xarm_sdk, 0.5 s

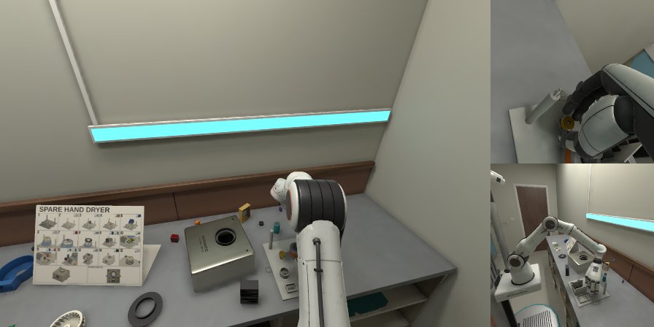R 558 -280 45, -1 0 -100, -72 -69 0, 28, tips 22 42 176, 34 91 178, 9 91 178, -14 57 94, -31 55 84. Base. Camera 31 134 776, 86 -21 -47, -24 -97 0
arm.set_servo_cartesian([558.4, -280.2, 45.4, 179.8, 0.4, -46.3])
arm.set_gripper_position(172)
arm.move_thumb(21.7, 41.9, 176.3)
arm.move_index(34.1, 90.6, 177.7)
arm.move_middle(8.8, 91.0, 178.0)
arm.move_ring(-13.8, 56.9, 93.6)
arm.move_little(-30.6, 55.4, 84.4)
base.move(0.0, 0.0, 0.0)

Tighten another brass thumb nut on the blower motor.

arm.set_servo_cartesian([558.5, -280.4, 45.8, 179.8, 0.3, -46.4])
arm.set_gripper_position(111)
arm.move_thumb(20.8, 43.3, 176.4)
arm.move_index(34.1, 82.7, 177.8)
arm.move_middle(8.8, 81.0, 178.0)
arm.move_ring(-13.9, 57.7, 93.1)
arm.move_little(-30.0, 55.4, 84.3)
base.move(0.0, 0.1, 0.0)
